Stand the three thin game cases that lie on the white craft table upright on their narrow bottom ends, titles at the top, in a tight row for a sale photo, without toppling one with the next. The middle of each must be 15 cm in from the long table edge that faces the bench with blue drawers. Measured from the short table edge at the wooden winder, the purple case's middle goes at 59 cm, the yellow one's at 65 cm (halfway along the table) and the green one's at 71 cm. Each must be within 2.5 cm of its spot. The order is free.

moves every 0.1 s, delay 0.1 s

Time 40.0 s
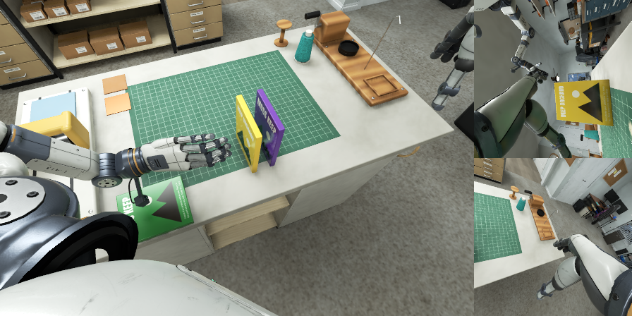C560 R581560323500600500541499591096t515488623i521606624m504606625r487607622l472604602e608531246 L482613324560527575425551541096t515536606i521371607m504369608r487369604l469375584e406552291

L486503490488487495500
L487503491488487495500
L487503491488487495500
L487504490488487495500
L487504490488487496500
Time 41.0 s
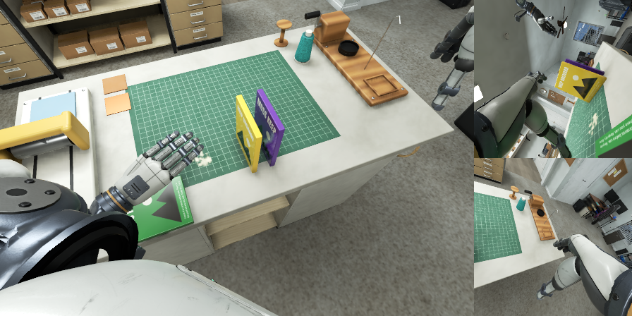C560 R581560323500600500541499591096t515488623i521606624m504606625r487607622l472604602e608531246 L467618314529554579431569478096t515536606i521371607m504369608r487369604l469375584e403552287

L487506491488487495500
L488506491488488495500
L488506491488488495500
L487506491488487496500
L488506491488487496500
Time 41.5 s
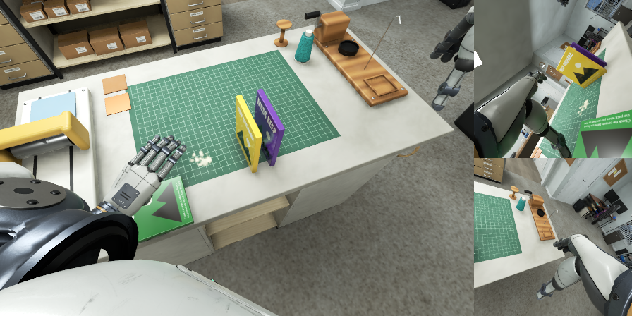C560 R581560323500600500541499591096t515488623i521606624m504606625r487607622l472604602e608531246 L460622309516569570446566447096t515536606i521371607m504369608r487369604l469375584e403552286

L488506491488487496500
L487507491488487495500
L488507492488487495500
L488507492488487496500
L488507492488487496500
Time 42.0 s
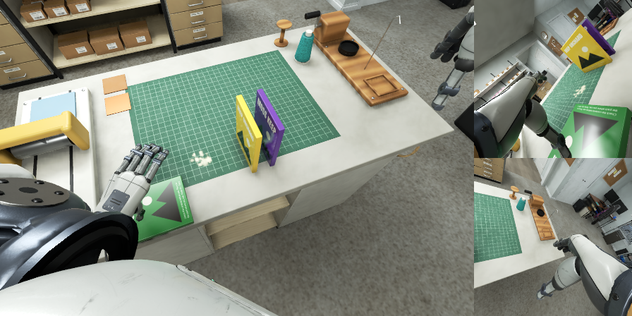C560 R581560323500600500541499591096t515488623i521606624m504606625r487607622l472604602e608531246 L453626304507583555469555422096t515536606i521371607m504369608r487369604l469375584e402552285

L489507492489487496500
L489507492488487495500
L490507492488487495500
L490508492488487496500
L490508493488487496500
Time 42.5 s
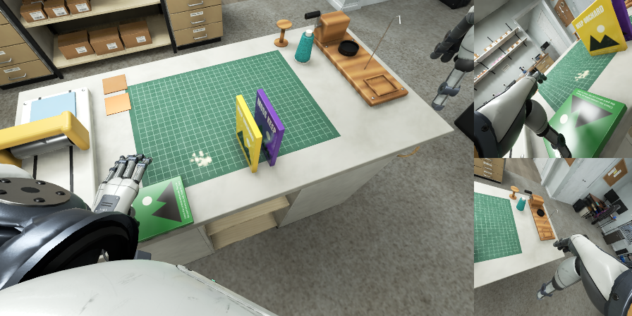C560 R581560323500600500541499591096t515488623i521606624m504606625r487607622l472604602e608531246 L447631298504593537494537407096t515536606i521371607m504369608r487369604l469375584e402550284

L491508494488487495500
L491508493488487495500
L491508493488488496500
L491508494488488496500
L492508495488487495500
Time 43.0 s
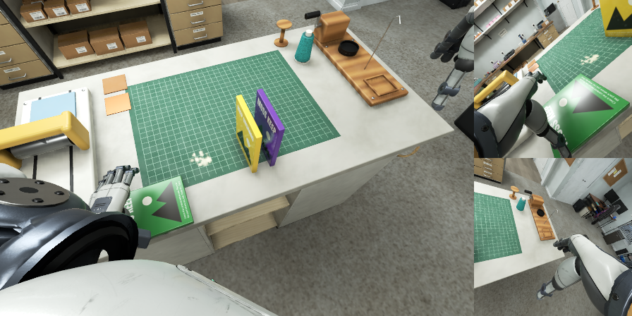C560 R581560323500600500541499591096t515488623i521606624m504606625r487607622l472604602e608531246 L442635294506599516520514403096t515536606i521371607m504369608r487369604l469375584e400545282

L494508496489488496500
L496506497492492497500
L497503498495495498500
L498502499
hold
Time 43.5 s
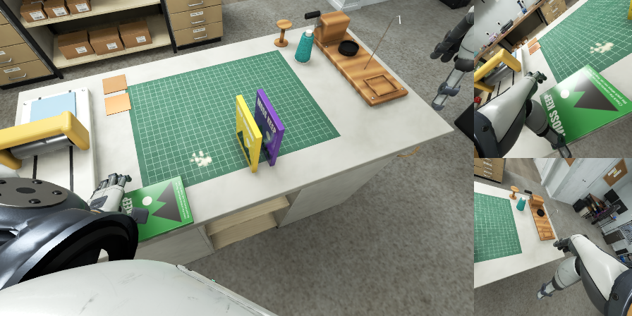C560 R581560323500600500541499591096t515488623i521606624m504606625r487607622l472604602e608531246 L440638292510599504534500406096t515536606i521371607m504369608r487369604l469375584e400542280

L500500500500500500500
hold
L500500500
L500502498
L500503497
L500506497499500500500
L500509497499499500500
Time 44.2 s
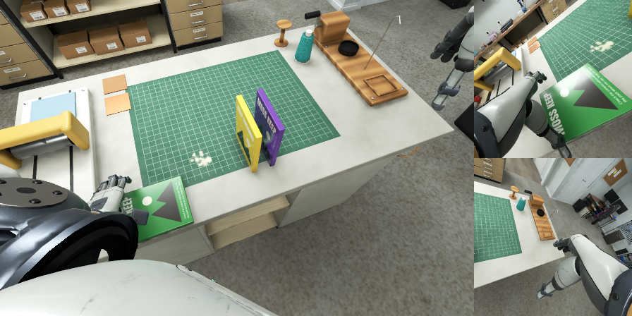C560 R581560323500600500541499591096t515488623i521606624m504606625r487607622l472604602e608531246 L440639291510599504534500406096t515536606i521371607m504369608r487369604l469375584e400544281

L500510497
L500510499
L500508500
L500505500
hold
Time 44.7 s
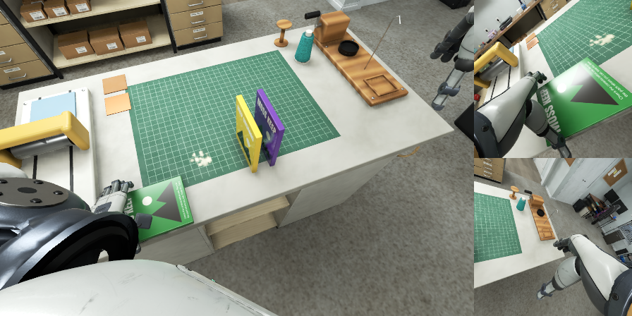C560 R581560323500600500541499591096t515488623i521606624m504606625r487607622l472604602e608531246 L440644290510599503535499406096t515536606i521371607m504369608r487369604l469375584e401548284

hold
Lt500496505i500505505m500505505r500505505l501503504
hold
Lm500506505r500505505l501503504
Lt500497503i500505504m500506504r500506505l501504505
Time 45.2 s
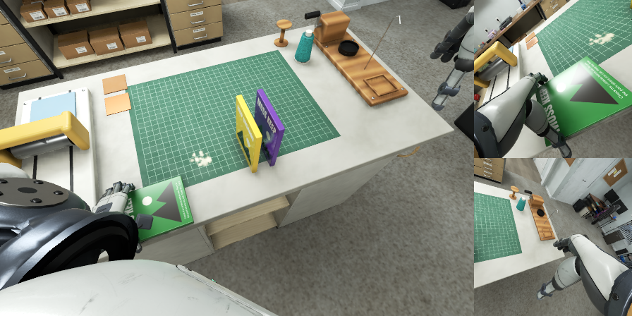C560 R581560323500600500541499591096t515488623i521606624m504606625r487607622l472604602e608531246 L440644290510599503535499406096t515533610i521375611m504374613r487374609l470378587e401548284

Lt500497502i500505504m500506504r500507505l501505505
Lt500497502i500505504m500505504r500507505l501505505
Lt500497502i500505504m500505504r500507504l501504504
Lt500498501i501500500m500505503r500506504l500504504
Lt500502498m500503502r500501500l500505504
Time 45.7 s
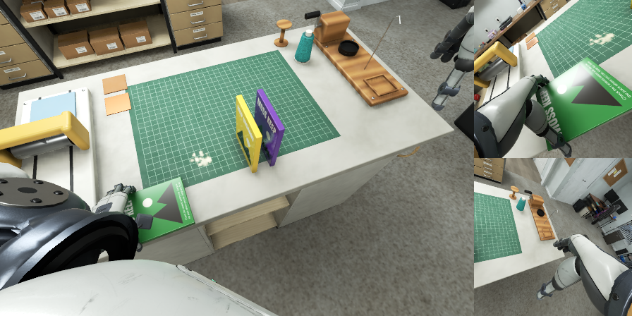C560 R581560323500600500541499591096t515488623i521606624m504606625r487607622l472604602e608531246 L440644290510599503535499406096t515530613i521380616m504381618r487382615l472385594e401548284

Lt500492504i500506503m500502500r500502501
Lt500482509i499512506m500506501r500504501l500503502
Lt501472512i499516506m500507501
Lt500475510m500508502r501505502
Lt500472509i500519507m500511503l500502502
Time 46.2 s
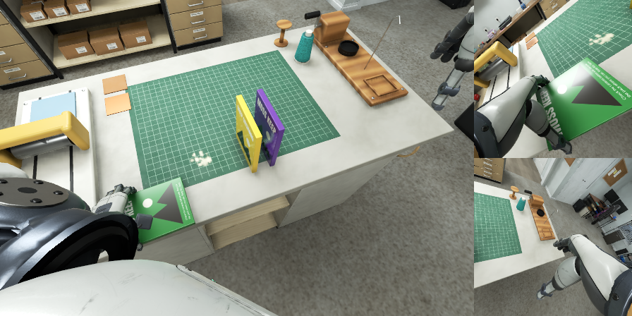C560 R581560323500600501541499591096t515488623i521606624m504606625r487607622l472604602e608531246 L440644290510599502535499406096t516527615i521382616m504382618r487383615l472390598e401548284

Lt499472509i500518507
hold
Lt498474508i500520507m500512503
hold
L499501501
L499500501t497475508r500507502
L500498501
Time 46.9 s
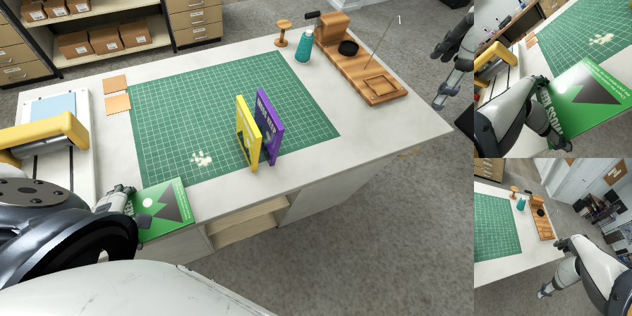C560 R581560323500600500541499591096t515488623i521606624m504606625r487607622l472604602e608531246 L440644290511599502535498406096t517526616i521381616m504381618r487382615l472392600e401547283

L500497501
L500496500501501500500t496476507r501506502
L501494500502502501500
L502491501504504502500
L504488503507507503500t496477507m501513503
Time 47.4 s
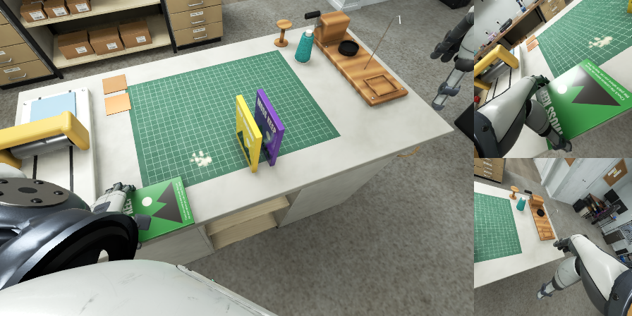C560 R581560323500600500541499591096t515488623i521606624m504606625r487607622l472604602e608531246 L440641291509599505532502405096t516525616i521381616m504381618r487382614l472392600e401546282

L506487504509510503500
L508488505511512504500
L508488506513513504500
L509488507513513504500t496479507i500521508m500514504r500507503
L509488507512513505500
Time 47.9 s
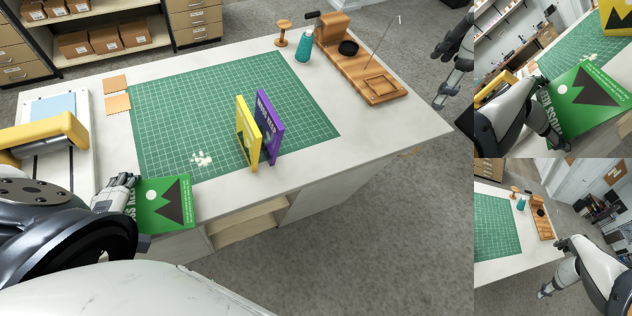C560 R581560323500600500541499591096t515488623i521606624m504606625r487607622l472604602e608531246 L444634294505597525509524403096t515525616i522381616m504381618r488381614l472392600e401549283

L510488507512514505500
L510488508512514504500
L510488508513513504500
L510488508513513504500t499479507i499520507r500508503
L511488508512513504500
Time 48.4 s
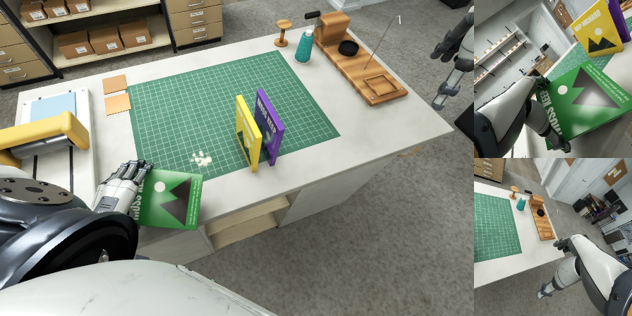C560 R581560323500600500541499591096t515488623i521606624m504606625r487607622l472604602e608531246 L450626300506588547479547414096t515526616i522381617m504382619r488382615l472392600e402550284

L512487509512513505500
L512487509513513504500
L512488508513513504500t497480506
L512489508512513505500
L512489509512513504500
